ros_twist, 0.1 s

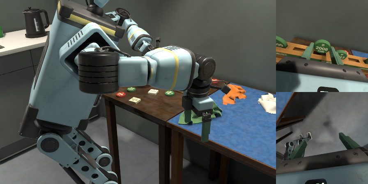R 336 -507 957, 0 0 -100, 0 -100 0, 110. L 586 327 922, 82 48 -31, 50 -86 0, 53. Base. Camera -29 -1198 1442, 23 88 -42, 96 -27 -4

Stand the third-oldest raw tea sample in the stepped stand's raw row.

right_twist: {linear: {x: 0.000, y: 0.000, z: 0.000}, angular: {x: 0.00, y: 0.00, z: 0.00}}
right_gripper: {position: 0.110}
left_twist: {linear: {x: 0.007, y: -0.003, z: -0.010}, angular: {x: 0.05, y: 0.02, z: 0.00}}
left_gripper: {position: 0.042}
cmd_vel: {linear: {x: 0.000, y: 0.000}, angular: {z: 0.00}}
